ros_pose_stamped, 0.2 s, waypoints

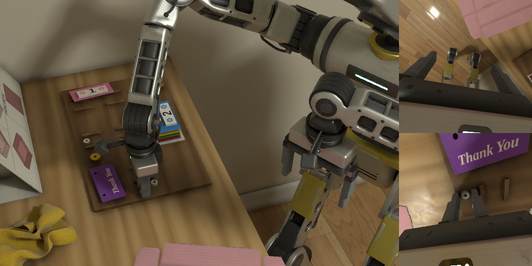R 453 -341 29, 0 0 -100, -54 -84 0, 25. L 401 49 268, 0 0 -100, 0 -100 0, 110. Base. Camera 1176 400 1159, -57 -46 -68, -63 77 1
right_pose: {position: {x: 0.4531, y: -0.3411, z: 0.0288}, orientation: {x: -0.960, y: 0.280, z: 0.001, w: 0.000}}
right_gripper: {position: 0.0246}
left_pose: {position: {x: 0.4006, y: 0.0493, z: 0.2683}, orientation: {x: 1.000, y: 0.001, z: 0.000, w: 0.000}}
left_gripper: {position: 0.1100}
base: {forward: 0.0000, left: 0.0000, turn_left: 0.000}

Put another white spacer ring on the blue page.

right_pose: {position: {x: 0.4537, y: -0.3416, z: 0.0261}, orientation: {x: -0.961, y: 0.277, z: 0.000, w: -0.002}}
base: {forward: 0.0004, left: 0.0001, turn_left: 0.001}
